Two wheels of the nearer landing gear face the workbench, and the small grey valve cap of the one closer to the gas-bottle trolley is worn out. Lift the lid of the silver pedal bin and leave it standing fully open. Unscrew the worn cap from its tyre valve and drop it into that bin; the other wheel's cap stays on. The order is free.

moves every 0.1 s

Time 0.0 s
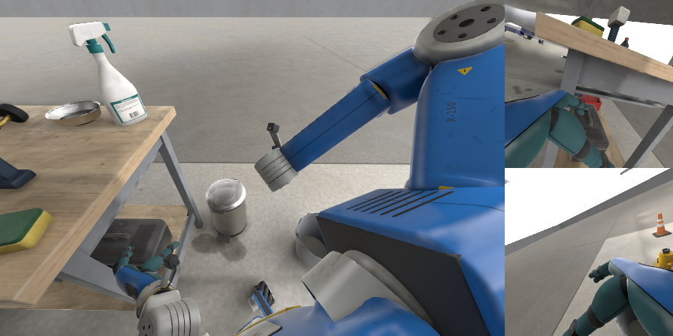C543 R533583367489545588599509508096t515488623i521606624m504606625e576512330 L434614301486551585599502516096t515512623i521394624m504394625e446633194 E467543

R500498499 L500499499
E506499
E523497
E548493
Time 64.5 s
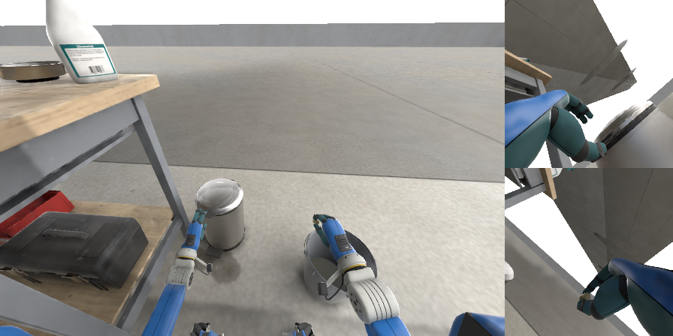C537 R553618340488557581491418557002t515534624i516558625m507545563e577627208 L448655369508536593497593464049t515485624i521421625m504420625e437636237 E500537

L502518524
L501505524
L501500520500500500500
L501498512
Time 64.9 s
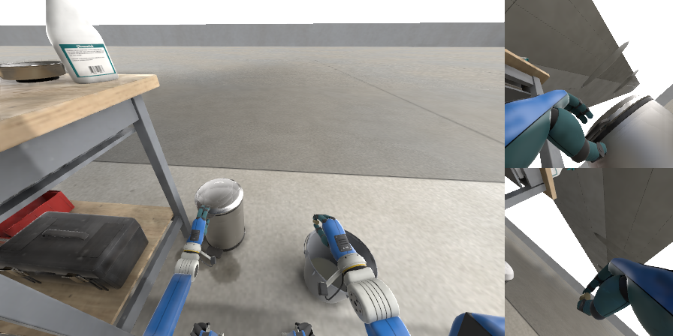C537 R553618340488557581491418557002t515534624i516558625m507545563e577627208 L449658378508534594497594466049t515485624i521421625m504420625e438635248 E500537

hold
hold
Rt503514496i502488496
hold
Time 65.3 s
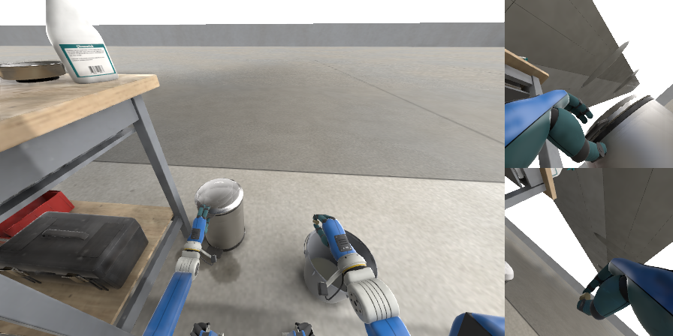C537 R553618340488557581491418557002t515534624i516558625m507545563e577627208 L449658378508534594497594466049t515485624i521421625m504420625e439635250 E500537

L499496499
L499490499
L499483500499500500500
L500475501498500500500
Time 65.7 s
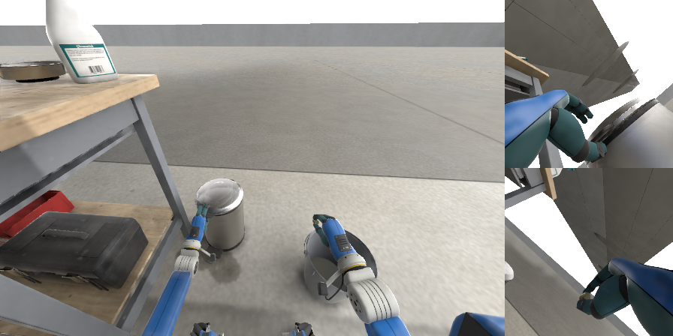C537 R553618340488557581491418557002t516535624i516559625m507545563e577627208 L449654378508535593497594465049t515485624i521421625m504420625e438635248 E500537

L501468503496500500500
L502460506494500500500
L503453512493500500500t500499500
L504447517492500501500
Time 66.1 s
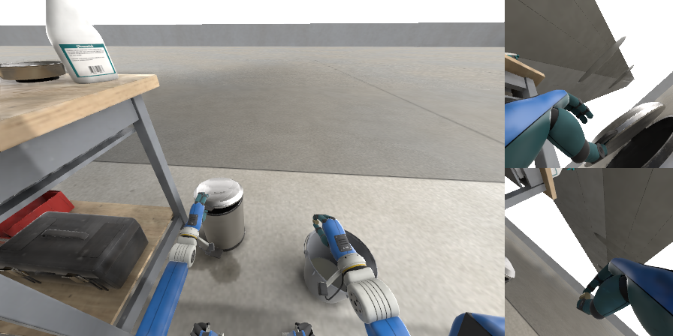C537 R553618340488557581491418557002t516535624i516559625m507545563e577627208 L450640382508543590497590457052t515488624i521421625m504420625e437636246 E500537

L506444522491500501500t500498500
L507443525490500501500t500497500
L508445529490500501500
L508448532491500501500t500496500
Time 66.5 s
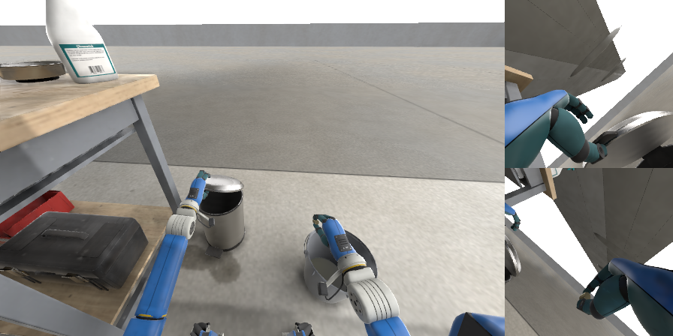C537 R553618340488557581491418557002t516535624i516559625m507545563e577627208 L453619392507555584495584446051t515487624i521421625m504420625e436634257 E500537

L510452535491500501500e499485552
L511455538492500500500t500496500e490479556
L512458542493500500500e481471559
L512462545494499500500e483466559
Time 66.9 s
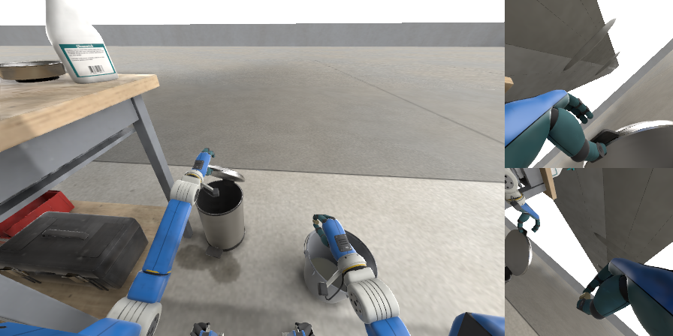C537 R553618340488557581491418557002t516535624i516559625m507545563e577627208 L457603407507563577495578437050t515486624i521421625m504420625e433626278 E500537

L513466548495499501500
L514470550495500501500
L515475552495500501500
Rt501513496i502487495 L515480553495500500500
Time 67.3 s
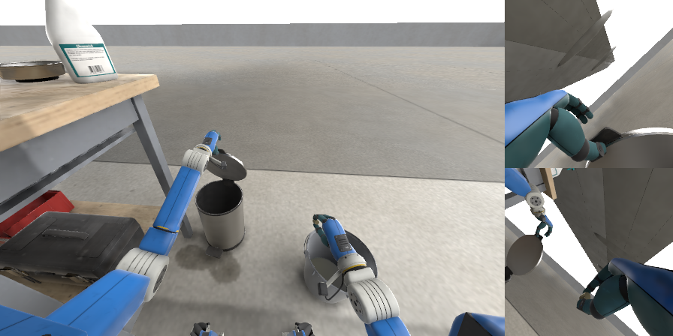C537 R553618340488557581491418557002t516535624i516559625m507545563e577627208 L462593426506569573494573432049t515485624i521421625m504420625e434611299 E500537

L515485551495500500500t500498501
L513490545496500500500
L511494537497500500500t500499500
L509497529498500500500
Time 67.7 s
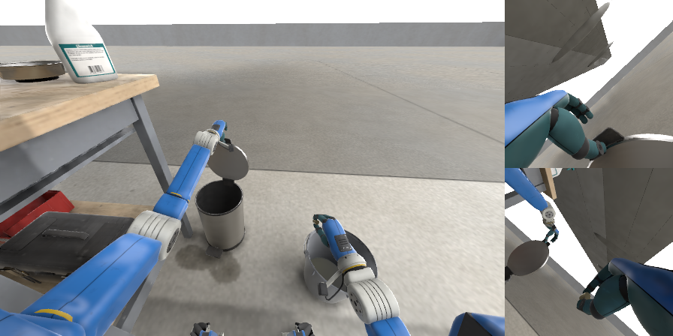C537 R553618340488557581491418557002t516534624i516559625m507545563e577627208 L467590443506573569494569428048t515484625i521421625m504420625e441594314 E500537

L506498519t500501499
L502499509499500500500t500502500
Lt500502500
hold
